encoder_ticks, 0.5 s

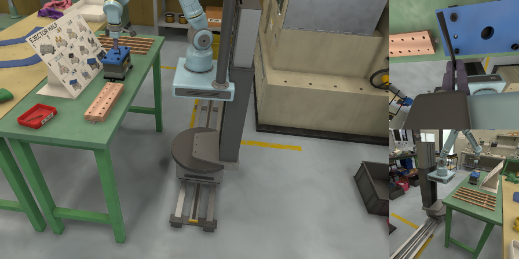R joints -21 19 -2 117 -11 47 3, 467 145 998, 6 3 -100, 6 -100 -2, 5. Torso joints 514. Base. Camera 17 1475 1597, 2 -78 -63, -100 -7 4
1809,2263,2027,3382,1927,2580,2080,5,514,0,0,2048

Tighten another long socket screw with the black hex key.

1919,2264,2153,3379,1913,2572,1652,0,514,0,0,2048
